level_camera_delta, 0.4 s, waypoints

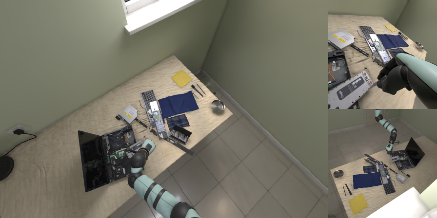R -123 900 96, -22 98 -4, 54 16 83, 0, tips 15 38 123, 21 54 125, 5 51 124, -12 43 55, -28 40 51. Base. Camera 1777, 0 93 38, 100 0 0

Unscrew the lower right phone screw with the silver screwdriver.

R499499501500500500500t501509497i499492497m500498499r500499501l500500500 B500500500
